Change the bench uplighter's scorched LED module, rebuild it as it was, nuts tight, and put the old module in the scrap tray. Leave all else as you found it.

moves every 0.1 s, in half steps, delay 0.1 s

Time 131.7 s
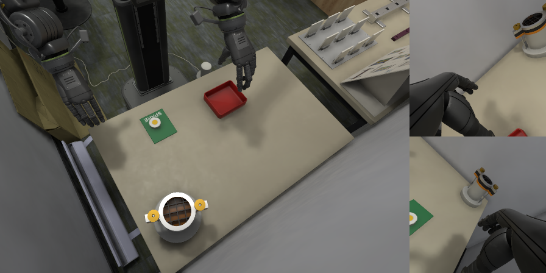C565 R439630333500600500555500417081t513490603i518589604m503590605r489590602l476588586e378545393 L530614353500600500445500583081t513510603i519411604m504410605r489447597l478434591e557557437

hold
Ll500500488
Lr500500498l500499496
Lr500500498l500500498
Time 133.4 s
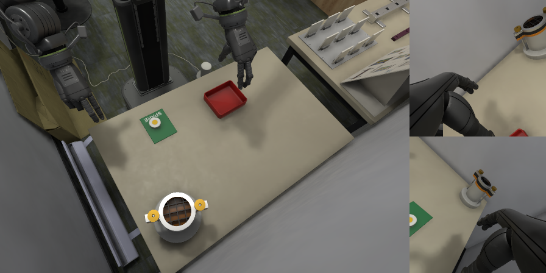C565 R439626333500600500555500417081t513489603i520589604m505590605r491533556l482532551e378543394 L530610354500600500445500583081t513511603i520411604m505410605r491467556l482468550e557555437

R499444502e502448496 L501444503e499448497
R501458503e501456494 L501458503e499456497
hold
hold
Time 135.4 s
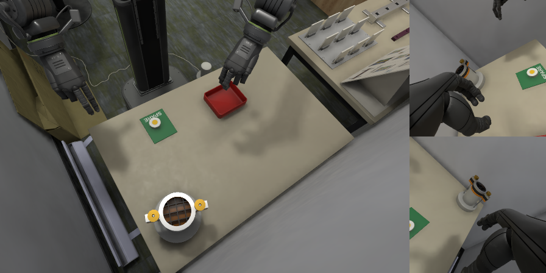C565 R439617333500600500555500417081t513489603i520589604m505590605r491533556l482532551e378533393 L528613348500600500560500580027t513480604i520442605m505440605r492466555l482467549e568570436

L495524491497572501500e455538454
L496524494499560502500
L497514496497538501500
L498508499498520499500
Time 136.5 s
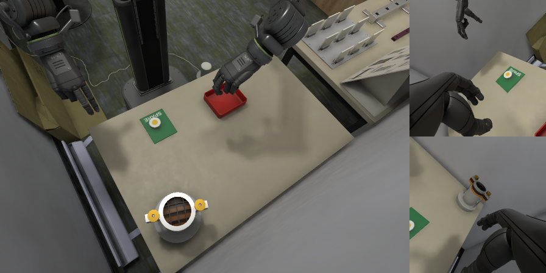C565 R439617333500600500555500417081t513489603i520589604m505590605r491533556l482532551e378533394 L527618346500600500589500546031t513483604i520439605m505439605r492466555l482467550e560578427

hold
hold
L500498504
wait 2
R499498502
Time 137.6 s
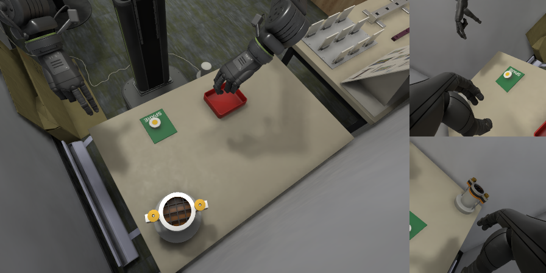C565 R439616331504600497556495417081t513489603i520589604m505590605r491533556l482532551e375535394 L528617346500600500589500546031t513483604i520439605m505439605r492466555l482467550e560578428

R511478468478498467500e436594499
R518484467480502462500e437614492
R526496468488508459500e447632481
R540516472503514457500e462644469
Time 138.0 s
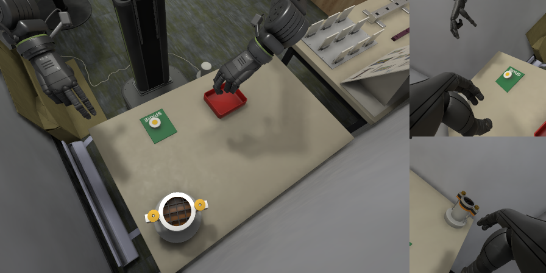C565 R441613325521597486553476419081t513489603i520589604m505590605r491533556l482532551e365548395 L527617346500600500589500546031t513483604i520439605m505439605r492466555l482467550e560578428

R556538480518518458500e485650453
R579556491534518461500e511646434
R608566505546516469500
R635566519551510477500e567616406
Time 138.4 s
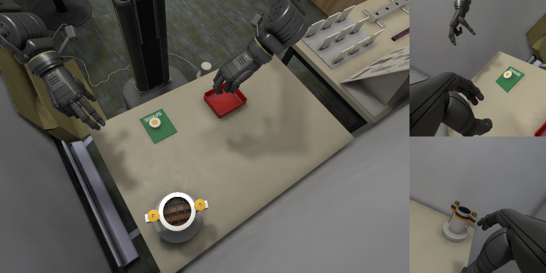C565 R449618321543590490539471412081t513489603i520589604m505590605r491533556l482532551e360572389 L527617346500600500589500546031t513483604i520439605m505439605r492466555l482467550e560578428

R656556536549502490500e593586396
R668540551544494501500e615552393
R669522560535490514500e630514393
R654506562523488526500e639478402
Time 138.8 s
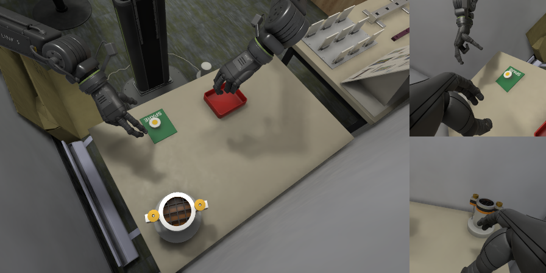C565 R473628326551585514534494406081t513489603i520589604m505590605r491533556l482532551e373588373 L528618346500600500589500546031t513483604i520439605m505439605r492466555l482467550e561578428

R632494558510490536500e641450416
R606484548498492541500e639426435 Le495500496
R580476536490498544500e628410454
R557468520481502544500e619400472
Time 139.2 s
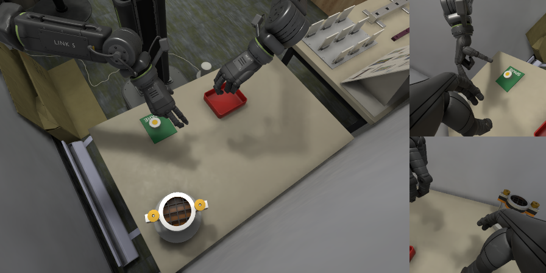C565 R496629336535590525539510409081t513489603i520589604m505590605r491533556l482532551e396583358 L528617346500600500589500546031t513483604i520439605m505439605r492466555l482467550e561578428

R535462506476506542500e603398489
R520458496471510537500e588402502
R508458488472512531500e571412509
R500462487475512526500e556428513
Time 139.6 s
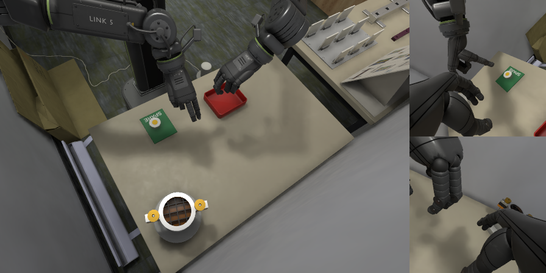C565 R503624337513598514535509407081t513489603i520589604m505590605r491533556l482532551e414567355 L528618346500600500589500546031t513483604i520439605m505439605r492466555l482467550e560578428

R497468488480510519500e542446513
R497478492e529466509
R498486495493504506500e515484505
hold
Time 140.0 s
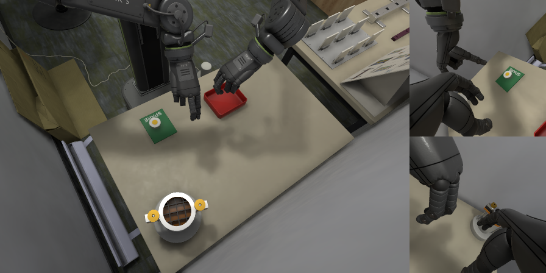C565 R503619334501600501528501404081t513489603i520589604m505590605r491533556l482532551e421556357 L528617346500600500589500546031t513483604i520439605m505439605r492466555l482467550e560578428

R499498502499500502500
hold
hold
hold
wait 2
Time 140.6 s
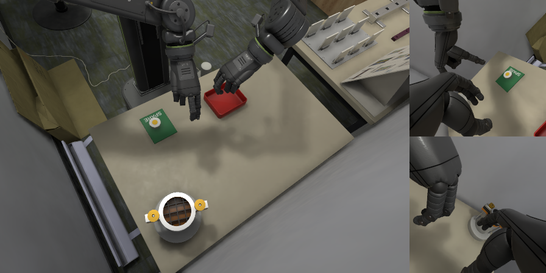C565 R503618334500600500528500404081t513489603i520589604m505590605r491533556l482532551e422555357 L528617346500600500589500546031t513483604i520439605m505439605r492466555l482467550e560578428

R499498506
hold
hold
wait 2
B502499499
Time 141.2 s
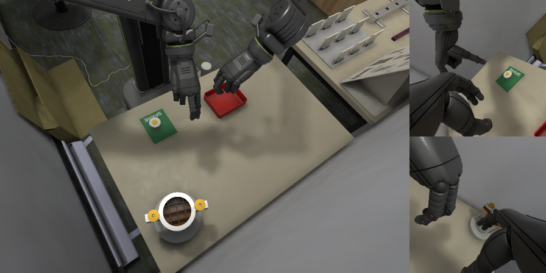C565 R503618334500600500528500404081t513489603i520589604m505590605r491533556l482532551e422555357 L528617346500600500589500546031t513483604i520439605m505439605r492466555l482467550e560578428

B508497496
R500498500 B517494492
B527490487
B534487484
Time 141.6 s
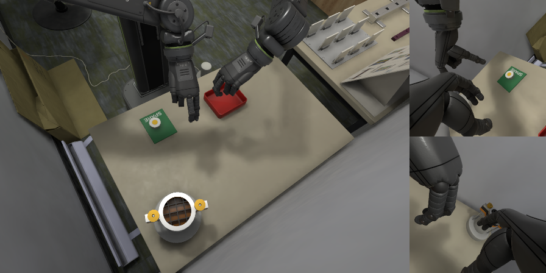C565 R502617331500600500527500404081t513489603i520589604m505590605r491533556l482532551e421555354 L527617343500600499589501545031t513483604i520439605m505439605r492466555l482467550e561578423

B540485481
B545483478
B549481476
B550481476
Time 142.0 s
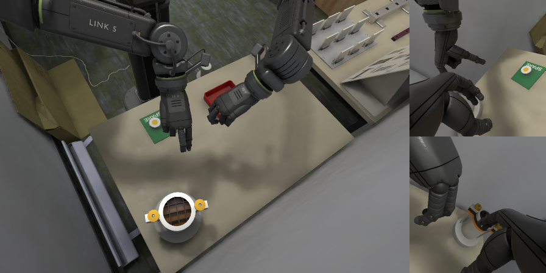C565 R498618310500600500521500402081t513489603i520589604m505590605r491533556l482532551e418555339 L523618320500600500592500540031t513483604i520439605m505439605r492466555l482467550e561578399

B549481477
B547482477
B544483479
B539485481
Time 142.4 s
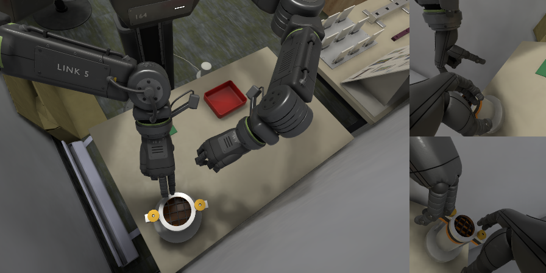C565 R490618284500600501514501401081t513489603i520589604m505590605r491533556l482532551e413555319 L517618293500600500594500533031t513483604i520439605m505439605r492466555l482467550e561578369

B532488485
B524491488
B516494492
hold
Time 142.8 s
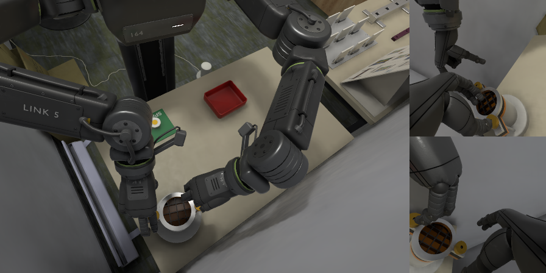C565 R484618268500600501509501400081t513489603i520589604m505590605r491533556l482532551e409555307 L511618275500600500596500528031t513483604i520439605m505439605r492466555l482467550e559578350

hold
hold
hold
hold
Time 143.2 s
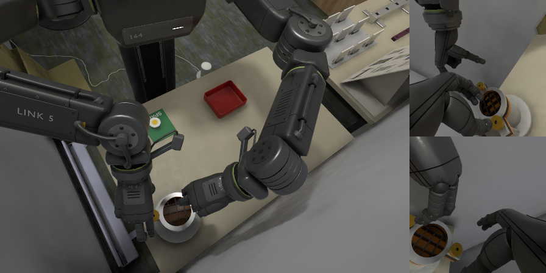C565 R484618267500600500509500400081t513489603i520589604m505590605r491533556l482532551e408555305 L510617274500600500596500528031t513483604i520439605m505439605r492466555l482467550e559578347

hold
hold
hold
hold
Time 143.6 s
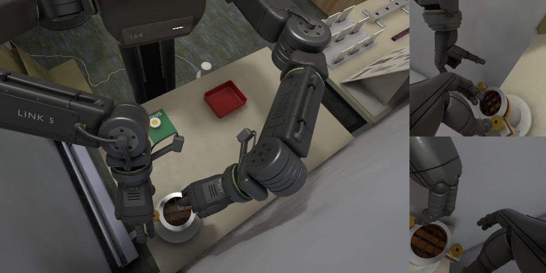C565 R484618266500600501509501400081t513489603i520589604m505590605r491533556l482532551e409555305 L510618273500600500596500528031t513483604i520439605m505439605r492466555l482467550e558578347

R501504503t500505501i500492501m500495500 L501506503
R501512498t500510501i500487501m500489500 L503512499
R502520496t500511501i500486501m500488500 L502518496
R504520497t500513500i500489500m500488500 L504520497
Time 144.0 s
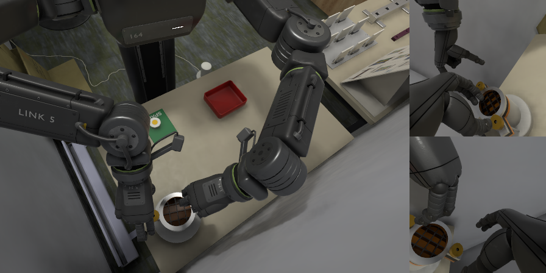C565 R484619266500600500509500400076t513494604i520581605m505585605r491533556l482532551e409556305 L510618273500600500596500528031t513483604i520439605m505439605r492466555l482467550e558579347

R503520499t500512500i500489500m500488500 L503522499
R503518499t500512500i500490500m500488500 L503524499
R503520499t500512500i500496500m500488500 L503528499
R501520498t500504500i500495500m500495500 L504530497
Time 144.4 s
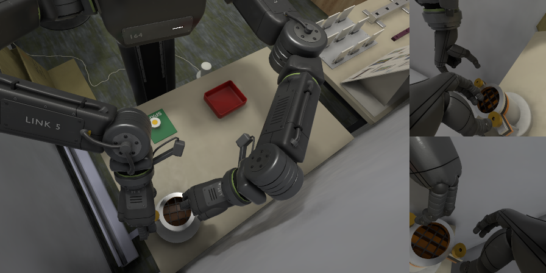C565 R484622266500600500509500400046t513509605i520567606m505569605r491533556l482532551e410558304 L511622272500600500596500528031t513483604i520439605m505439605r492466555l482467550e558581347

R501520498t500503500i500496500m500496500 L504530497
R502520501t500499500i500499500m500499500r500501499 L503528499
R502520501t501514498i499494499m500492498r500501498l500501498 L500526500
R501520503500502500500t500502500i500499500m500499500r500500499l500501499 L501524503
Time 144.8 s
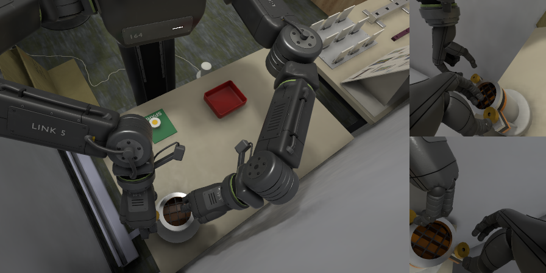C565 R484626265500600500509500400035t513515605i520562606m505562605r491533556l482532551e410559303 L511627272500600500596500528031t513483604i520439605m505439605r492466555l482467550e557584346

R501520503t500509498i500494499m500496499 L501522503
R501520503t499496501i501502500m500503501r500500501 L501520503
R501520503 L501518503
R501522503 L500514504500502500500
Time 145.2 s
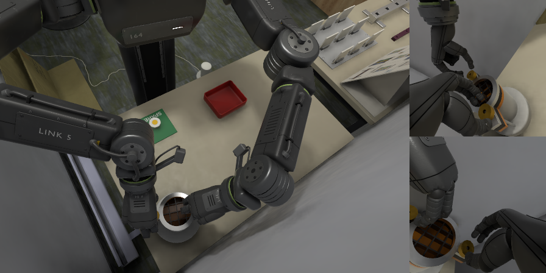C565 R484630265500600500508500400024t513522604i520558605m505559605r491534555l482533550e411561303 L511631271500600500596500528031t513483604i520439605m505439605r492466555l482467550e556586346

R499520502t500498500e508506497 L500510504
R499518502 L500508504
R499512502
R501506503
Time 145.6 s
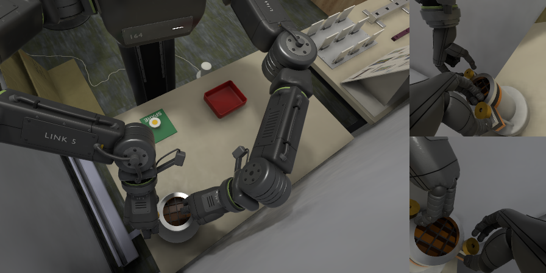C565 R484633265500600500508500400031t512518605i520561605m505561605r491534556l482533550e412563302 L511634271500600500596500527031t513483604i520439605m505439605r492466555l482467550e556588346

hold
hold
hold
Rt500505500i500495500m500495500 Lt500495500i500505500m500505500
R501498503500498500500 L501498503500498500500
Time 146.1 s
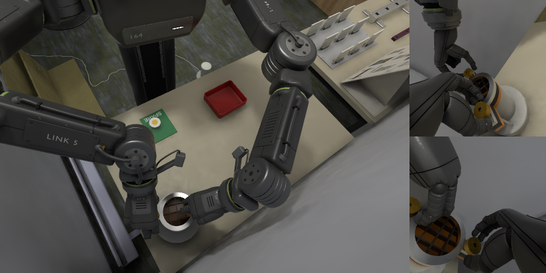C565 R484634265500600500508500400031t512518604i520561605m505561605r491534556l482533550e412563302 L511634271500600500596500527031t513483604i520439605m505439605r492466555l482467550e556588346

Rt500505500i500495500m500495500 Lt500495500i500506500m500505500
R499498502500496500500t500501500i499500500m500499500 L499498502500496500500t499500500i500501500m500501500
R499498502500490500500t501506498i499498499m500498498r500500499 L499498502500490500500t500495499i500502499m500502499l500500499
R499498502500476500500t501511497i499496499m500496498r500500497l500500498 L499500502500476500500t501490497i499504498m500504498r500500497l500500498e519490511
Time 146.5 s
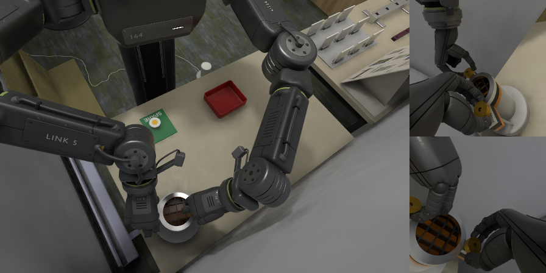C565 R484634265500600501510501400023t512521605i520557605m505556605r491534556l482533550e412563302 L511634271500600500596500528023t513480605i520444606m505444605r492466555l482467550e556588346

R499500502500440500500t501507498i500497499m500498499l501500498 L499500502498440499500t500492498i500503499m500502499
R500498500500404500500t500508498m500497499e443506513 L499498502498402499500t500492498i500503499m500503499l501500498
R499498502500382500500t500510498i500496499r500500498l501501498 L498498504500382500500t501490498i499504499m500504499r500500498l501500498
R498498499499378497500t499511497i499495499m500496499r500500498 L498498504498378504500t501489497i499505499m500505498r500500498
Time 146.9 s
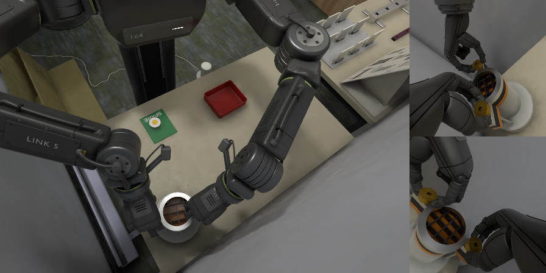C565 R484634265499600502544502410021t514523604i520557605m505556604r492534553l482533548e406564303 L512634271502600500579499561020t512478604i520445605m505445605r492466553l483467548e562584349

R500498500499380497500t499512496i499494498m500494498r500500498l500500498 L498498504498380504500t502487497i499506499r500500498l500500498
R501498498499382497500t499513496i499492498m500493498r500500498l500500498 L498498504498382504500t502485496m500506498r500500498l500500498
R502498496499380497500t500514496m500492497r500500498 L498498504499380502500i499507498r500500498
R501498498500372496500r500500498l500500498 L497498501497372501500m499507498r500500498l500500498e430468469
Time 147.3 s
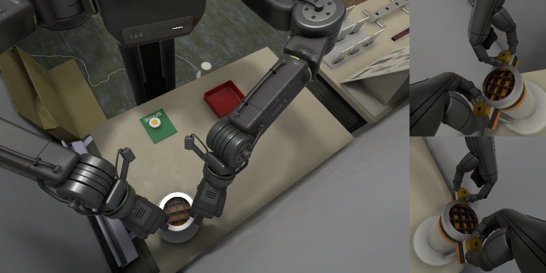C565 R484634265497600501591503458020t513524604i520556605m505556604r492534550l482534545e400567304 L511634271501600501523499597019t512477604i520445605m506444605r492466550l482467546e563570351

R502498501501362494500m500494498r500501498 L498498499498364499500t504486496m499508497r500499498
R503498504503356495500t499514496i499490498m500494499l500501498 L498498499496358498500
R503498504503368495500 L500498500498370499500
R504498506503410495500 L499498502498408499500e431528472
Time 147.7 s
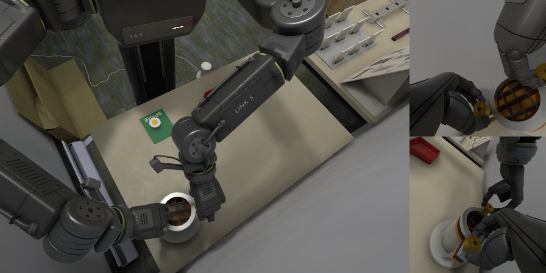C565 R484634264498600499594502533019t513525604i520557605m505555605r492535548l482535543e405579301 L511634271500600500450500587019t512477604i520446605m505445604r492465548l482467544e551566346

R502498505m500493497r500501499 L498498504
Lt504484495m500506498r500499499l500499499
Rt500509497i499493498m500496498
R500498504500498500500t501509497r500501499
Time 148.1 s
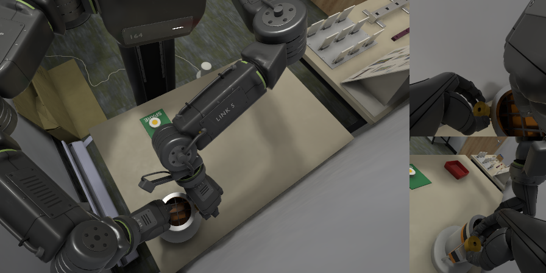C565 R485634264500600500581500559019t512525604i520556605m505555605r492535547l482535543e414583299 L511634271500600499427501568019t512477604i520447605m505445605r492465548l482466543e543569342

hold
Rt502511497
Lt504487496i499505498l500499500
Rt501505499i499497499m500498499 Lt502494499i499502499m500503499
Rt500499500i500501500m500501500 Lt500501500i500499500m500499500l500501500e503514499
R501498503499504502500i500501500 L498498504502504501500l500501500
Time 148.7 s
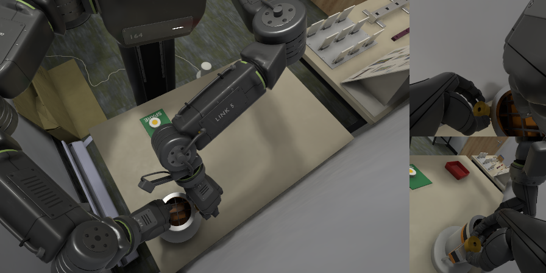C565 R485634264500600500581500559020t512523604i520556605m505555605r492536547l482535542e414583299 L511634271500600499427501568020t512478604i520446605m505445605r492464547l482465543e543569342

R501498503499510502500t500498500i500502500m500502500e497492501 L498500504502510501500t500501500i500499500m500498500e512522499
R501498503499544502500t500498500i500502500m500502500 L500500504500542500500t500502500i500498500m500498500
R498498504500586500500t500497500i500503500m500503500 L502500505500584500500t500504500i500496500m500497500
R498498504500620500500m500503500r500500501e414462523 L504498506500618500500t500503500m500497500e593500537
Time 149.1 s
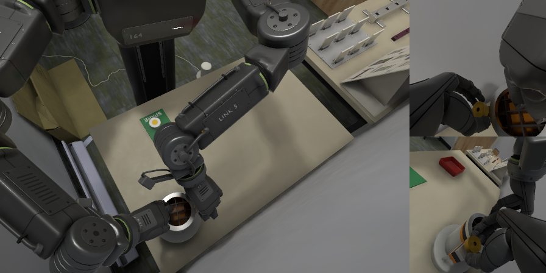C565 R485634264499600500588501548025t512521604i520559605m505557605r492536547l482535542e413582300 L511634271500600500436500577024t512479604i520444605m505442605r492464547l481466543e546571343

R499498506498636499500t500498500 L503498508500636500500i500497500r500500503l501501503
R501496507499636497500 L502496505499636502500i500498500r500501503
R501496507498628495500m500501500r500498502l500499501 L503496504499630502500t501501500r500500504l501501505
R503496508500620496500t501499500r500499503l500498504e496452509 L504496502498624504500r500500503
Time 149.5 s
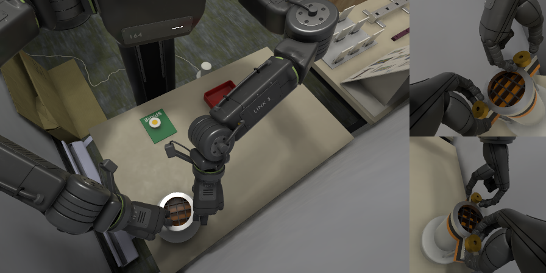C565 R484635264497600500597503475029t512519604i520561605m506560605r492536547l482535543e400573303 L511634272501600501505499600029t512482604i520440605m505439605r492465550l482467546e560571349

R503496508500622496500r500500504l500499503e512482499 L504496500496624503500i500499500r500500503l500500503
R503496504497628496500r500499503l501499505 L504498500496628503500m501500500
R503494499495636496500r500500502 L503498499498634504500r499500502
R504494497495634497500r500500502l500500503e580486480 L501498503497634505500l500500501e432560461
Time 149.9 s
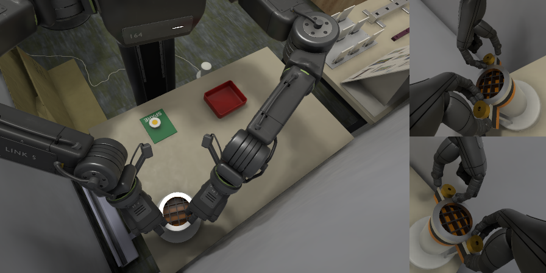C565 R484635265498600502558503419030t512518604i520561605m506561605r492535552l482533547e401568304 L512634271502600501569498572031t513482604i520439605m505439605r492465553l482467549e565580351

R503494499495600497500t500499501r500500502 L498498504497600505500
Rl500500501 L497496505497558505500r500501501
Rr500500502
Rr500500501
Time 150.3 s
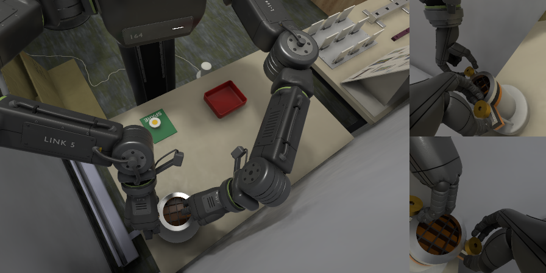C565 R485634265501600500510500400031t512517605i520561605m506561605r492534554l482533549e410566302 L512634271499600500596500528031t513482604i520439605m506439605r491465555l482467550e557587346

Lr500501501
Rr500499501 L501500503
hold
R501498503t500506500i499495500m500496501 Lt500496500i500504500m500505500
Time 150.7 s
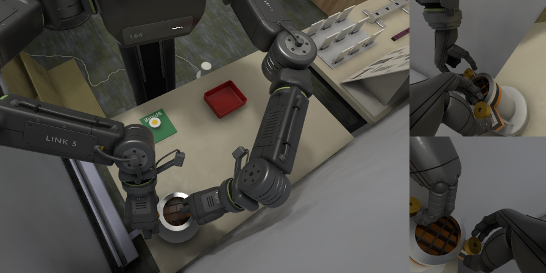C565 R484634265500600500508500400031t512517605i520561605m506561605r492534555l482533550e411566302 L511634271499600500596500527031t513482604i520439605m506439605r491467556l482467550e556587346

hold
Rt500506500i500495500m500495500 L501498503500498500500m500505500
Rt500504499i500499500m500499499 Lt500497500i500504500m500503500
R501498503500494500500t501510497i500496499m500497498r500500498l500500499 L501498503500492500500t500499500i500499500m500501499
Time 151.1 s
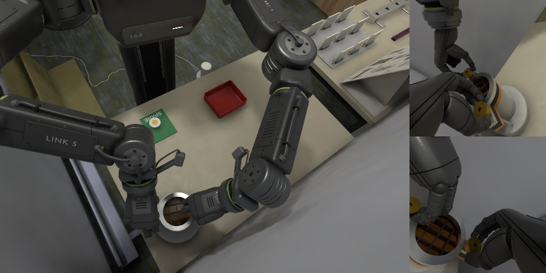C565 R484634265500600500508500400023t512522605i520557606m506557605r492534556l482533550e411566302 L511634271500600500596500527024t513479604i520443605m506443605r491467556l482467550e556587346

R501498503500486500500t502516495i499493498m499494498l500500498 L501498503498486499500t500494499i499501500m499504499r500499498l500500499
R502498501500458500500t502518494i499491497m499493497r500500497l501500498 L501498503498458499500t501491498i499502499m499504498r500500497l501500498
R500498500500420500500i499490497m500493497l501501498e450504512 L501498503500420500500i499504499m500505498e553464527
R500498500500390500500t501518494m500493498r500500498l501501498 L498498504500390500500m500504499r500500498l501499498
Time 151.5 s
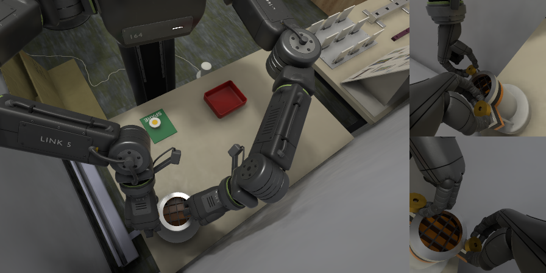C565 R484634265500600501522501402019t513524604i520556605m505555604r492534553l482533548e409566302 L512634271500600500591500541020t513477604i520444605m505445605r491466554l482467549e558587347

R499498502500376500500m500494499r500500498l500500498 L497498505499378502500t501491498i500504499r500500498l501500498
R499498502500374500500r500500498l500500498 L497498505498376504500t501489497i500505499m500505499r500500498
R501498498499378497500 L497498505498378504500t502486496i499505499r500500498l500500498
R501498498500380496500t502516495m501492497r499500498l500500498e489564495 L496498503498380504500t504485496i499506499m500507498r500500498l500500498
